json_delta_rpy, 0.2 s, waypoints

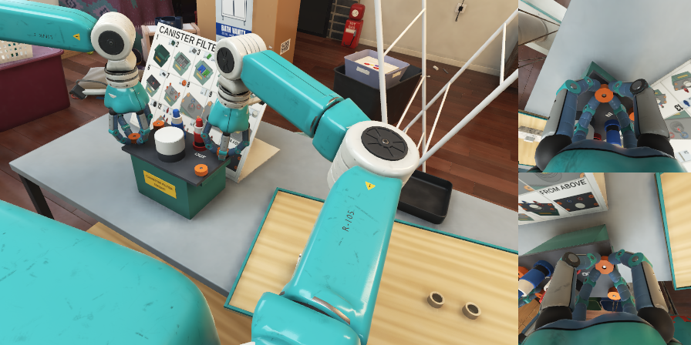R 524 -27 139, 3 18 -98, -94 -32 -9, 20, tips 0 -17 123, 16 0 122, 0 17 122, -17 0 123. L 489 168 137, 0 0 -100, 28 96 0, 21, tips 0 17 122, 17 0 122, 0 -18 123, -17 0 122. Base. Camera -12 -280 566, 74 23 -63, 35 -94 6

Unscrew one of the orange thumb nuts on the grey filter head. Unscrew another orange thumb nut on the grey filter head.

{"right": {"position": {"x": 0.1, "y": -0.4, "z": 0.5}, "rotation": {"roll": -2.1, "pitch": -4.4, "yaw": 25.6}, "grip": 0.04, "thumb": {"thumb_x": 0.0, "thumb_y": 4.3, "thumb_z": -1.9}, "index": {"index_x": -6.9, "index_y": 0.0, "index_z": -2.7}, "middle": {"middle_x": 0.0, "middle_y": -8.2, "middle_z": -4.0}, "ring": {"ring_x": 8.5, "ring_y": 0.0, "ring_z": -3.8}}, "left": {"position": {"x": -0.8, "y": 1.3, "z": 1.3}, "rotation": {"roll": 0.5, "pitch": 0.2, "yaw": 25.5}, "grip": 0.05, "thumb": {"thumb_x": 0.0, "thumb_y": -4.6, "thumb_z": -2.1}, "index": {"index_x": -9.2, "index_y": 1.0, "index_z": -4.2}, "middle": {"middle_x": 0.0, "middle_y": 11.9, "middle_z": -5.1}, "ring": {"ring_x": 11.7, "ring_y": 1.0, "ring_z": -5.2}}, "base": {"forward": -0.3, "left": 0.0, "turn_left": 0.0}}
